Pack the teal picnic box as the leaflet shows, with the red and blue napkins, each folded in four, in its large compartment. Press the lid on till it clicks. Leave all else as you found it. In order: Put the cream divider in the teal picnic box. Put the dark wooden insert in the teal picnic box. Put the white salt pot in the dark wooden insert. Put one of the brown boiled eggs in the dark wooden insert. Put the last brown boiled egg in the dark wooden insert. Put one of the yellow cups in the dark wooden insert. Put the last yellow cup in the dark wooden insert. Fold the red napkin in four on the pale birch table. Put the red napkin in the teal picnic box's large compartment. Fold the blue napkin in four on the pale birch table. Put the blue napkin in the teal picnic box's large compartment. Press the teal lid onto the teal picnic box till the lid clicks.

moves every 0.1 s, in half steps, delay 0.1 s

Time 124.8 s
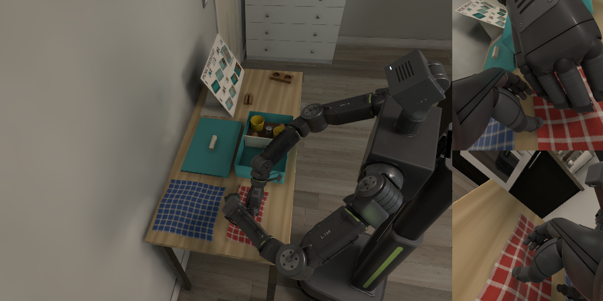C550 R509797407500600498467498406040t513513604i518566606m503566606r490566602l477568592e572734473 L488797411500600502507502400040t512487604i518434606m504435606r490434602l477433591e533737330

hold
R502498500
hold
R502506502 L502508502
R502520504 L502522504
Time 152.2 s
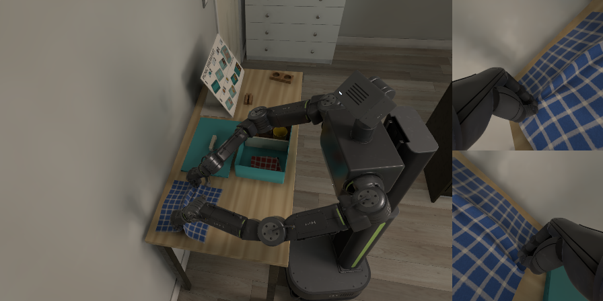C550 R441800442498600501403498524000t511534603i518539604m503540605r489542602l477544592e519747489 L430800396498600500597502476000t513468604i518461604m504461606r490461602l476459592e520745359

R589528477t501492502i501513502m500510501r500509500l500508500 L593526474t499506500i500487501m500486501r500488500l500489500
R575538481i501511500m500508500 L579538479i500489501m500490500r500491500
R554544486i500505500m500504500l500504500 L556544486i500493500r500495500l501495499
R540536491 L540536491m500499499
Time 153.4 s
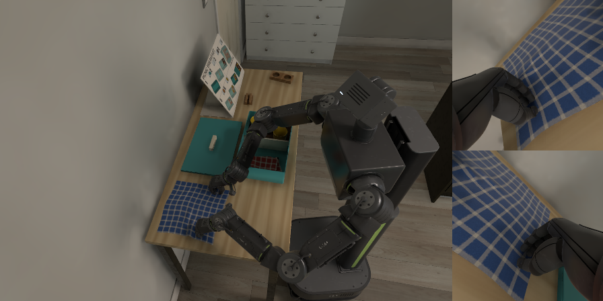C550 R466807436497600500403497524010t513529604i518552605m503552605r489552602l477554592e526755497 L455807390498600501597502476007t513468603i517449605m503448605r489451602l477450592e535759334

R532492491t500492501i500503500m500503500r500503500l500503500e472444507 L534490491t500498500i500502500
R506474500t500485501i500508501m500509500r500509500l500508500e466430505 L506472498t500505501i501497501m500497501r500496500l500496501
R474456509t500481500i500513501m500513500r501509500l499513500e464418501 L474454509t499515502i501488501m500490501r500489500l499490501e472472511
R437448520t500489499r500510500l500511500e460408492 L435448518t499521502i500483501m500485501r500485500l500482500
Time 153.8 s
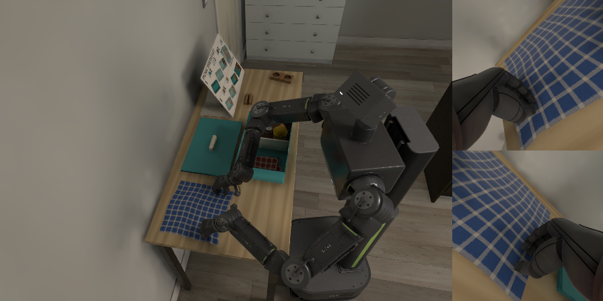C550 R470805434498600500403497524026t513519605i518557605m503558605r489558602l477559592e522747498 L459805388498600501597502476005t513467603i517450605m503448605r489451602l477449592e537759330

R409454527t500497500e463414483 L407454526
R407464528 L407466524r500491500l501491499
R423472521t500502500 L425474521t500504500
R452482514 L454482514
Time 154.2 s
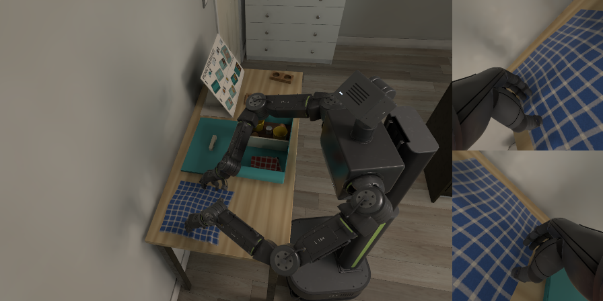C550 R456799438498600501403498524041t513512605i518565606m503566605r489565602l477568592e517734496 L445799392499600501597501476038t512486604i517435605m503435605r489436603l477433592e529753338

hold
L494494502
hold
hold
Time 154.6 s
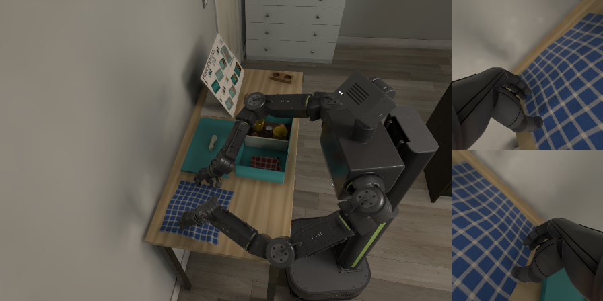C550 R452797439498600500403498524040t513513604i518565606m503566605r489566602l477568592e516732495 L441797393499600501597502476039t512487604i517435605m503435605r489435603l477433592e526750343

hold
hold
hold
L502500500
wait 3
R496512496500504500500 L492512498500504500500
R492528492500508500500 L482524499500508500500
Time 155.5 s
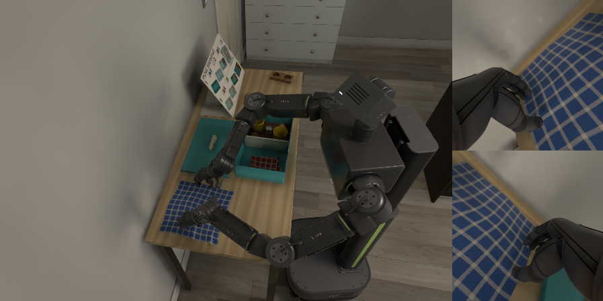C550 R452797439498600500403498524040t513513604i518565606m503566605r489566602l477568592e516732495 L440798393498600501597502476039t512487604i517435605m503435605r489434603l477433592e526751344

R490542492500510500500 L476540497500510500500
R492548494 L480548497
R498546496 L488546498500504502500
R502538498 L496538498
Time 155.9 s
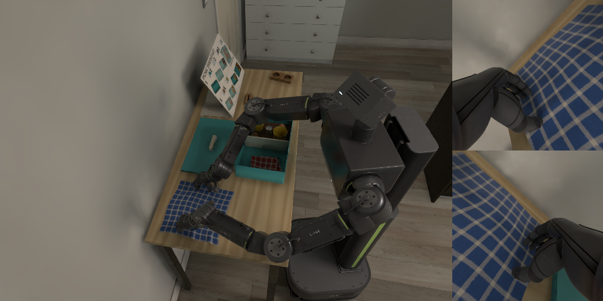C550 R450804438499600501404498528040t513513604i518566606m503566605r489566602l477568592e515736491 L437804393499600501596501472039t512487604i517435605m503435605r489434603l477433592e525751348

R502524500 L502524500
hold
hold
Rt499502500i500496499m500497500r500497500l500499500 Lt500497500i500503500m500503500r500503500l500503500
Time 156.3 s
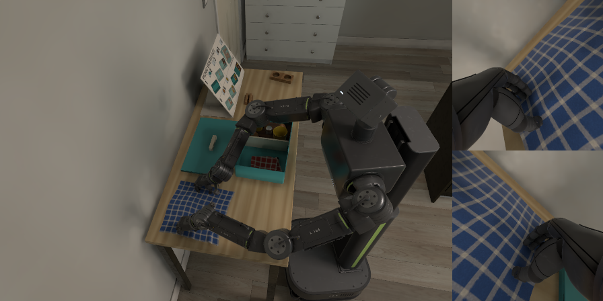C550 R450807438498600500404498529039t513514604i518566606m503566605r489566602l477568592e516738490 L437807393498600501596502471038t512486604i517435605m503435605r489434603l477433592e525752350

Rt500504500i500494499m500495500r500495500l500496500 L500508498t501495501i500505500m500505500r500506500l500505500
Rm500495500r500495500 Lm500505500l500505500
Rt500504500i500496500m500495500r500494500l500496500 Li500505500m500505500r500506500l500505500
Rt500504500i500496500m500495500r500494500l500496500 Lt500494500i500505500m500505500r500506500l500505500
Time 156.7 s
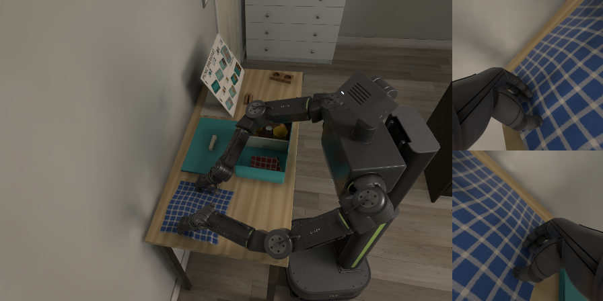C550 R450807438498600500404498529033t513515604i518560605m503561605r489561602l477564592e515738490 L437807393498600501596502471033t512485605i517440605m503440605r489440603l477438592e525752351

Rm500495500r500494500l500496500 Li500505500m500505500r500506500l500505500
Rt500500501i500496500m500495500r500494500l500496500 Lt500496499i500505500m500505500r500506500l500505500
Rm500495500r500494500l500495500 Lt500498499i500505500m500505500r500506500l500505500
Ri500496500m500495500r500494500l500495500 Li500505500m500505500r500506500l500505500
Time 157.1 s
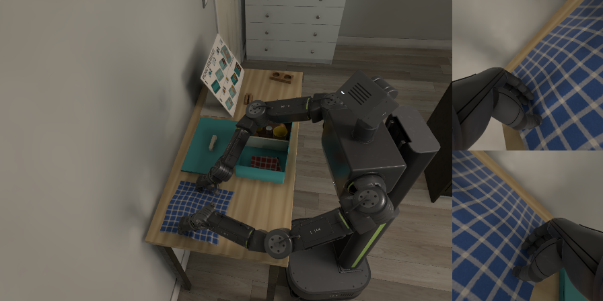C550 R450807438499600500404499529028t513514605i518556605m503555605r489553603l477559592e515738489 L437807393499600501596502471025t512484605i517446605m503446605r489447603l477444592e524752351

Rt500500499i500496501m500495500r500494500l500495500 Li500505500m500505500r500506499l500505500
Rm500495500r500494500l500494500 Li500506500m500505500r500506499l500505500
Rt500501500i500495500m500495500r500494500l500494500 Lt500498500i500506500m500505500r500506500l500505500
Ri500493500m500495500r500494499l500494500 Li500506500m500505500r500505500l500505500
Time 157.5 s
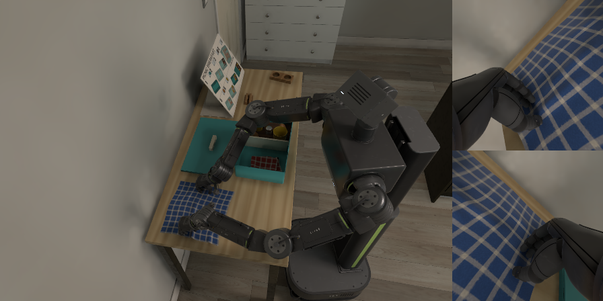C550 R450807438498600500404498529023t513514604i518551606m503549605r489546603l476552592e515738490 L436807393498600501596502471020t512485604i517452606m503452605r489455602l476450592e524752351

Rm500494500r500494499l501494500 Li500507499m500505500r500505500l501505500
Ri500493500m500494500r500495500l501494500 Li500507498m500506499r500504500l501505500
Ri500493499m500494500l500494500 Li500506498m500505500l500505500
Ri500494499m500495500l500494499 Lt500496500i500501500m500501500l500505500
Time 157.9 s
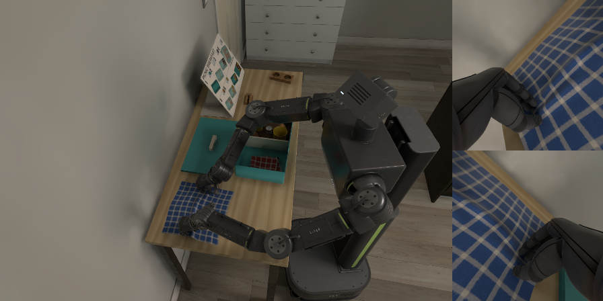C550 R450807438498600500404498529016t513515605i518544606m503542606r489539602l477545592e515738490 L436807393498600501596502471012t512484604i517460605m503458605r489461602l477456592e525752351

Rt500508499i500498499m500499499 Lt501490499i500501500m500500499
Rt501515498i499496498m501498498 Lt501483497i500504498m500502498
Rt501521496i499494497m501496498 Lt502480496i499508497m500504498
R502504500t501518496i499493498 L500504500m500504499
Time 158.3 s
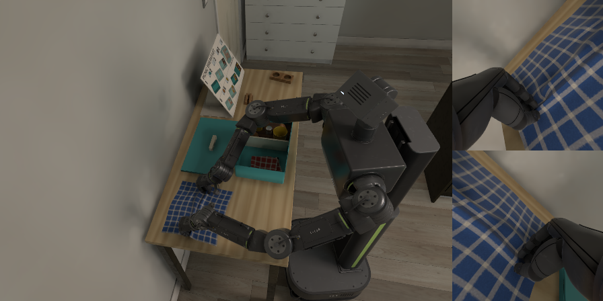C550 R450807438498600500404498529003t513522604i517538604m504538604r489538602l477540591e515738490 L436807393498600501596502471001t513475603i517463604m503461604r489461602l477460592e525752351

R502486500m500497499 L502486500
R502468502t501512497m500497499e496480508 L502468500t501488497i500507497m501503500
R500454502t501509497i500494497e494474508 L502454500m501504499
R504448500t502508498e494472508 L504448500t501488497
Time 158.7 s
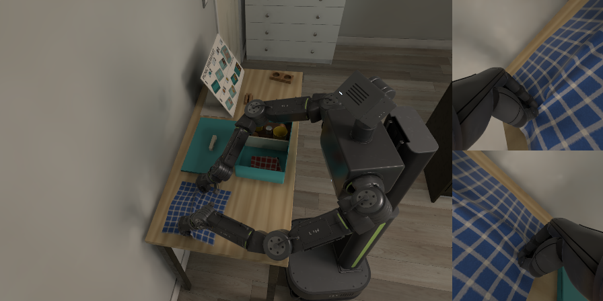C550 R450805438498600500404498529000t512531602i517537604m504536604r489538602l477540591e515738490 L436805393498600501596502471000t513472603i518462604m504462605r489461602l477461592e525752350

R504462500t502509498i499493497e496480504 L504462500t501487496
Rt502509497 L504478500m500504498
Rt501509497i497496498m500500499r500502500
Rt501509497i498497499m500502499r500504500l500504500
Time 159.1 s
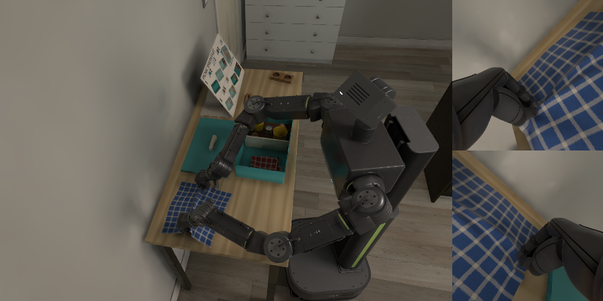C550 R450799438498600501404498529000t513532603i519537604m504536604r489538602l477540591e515734492 L436800393498600501596502471000t513470603i518464603m503463605r489461602l477461592e524750348

hold
Rt502506498i500498499
Rt501498501i500501501m500502501
Rt501497501
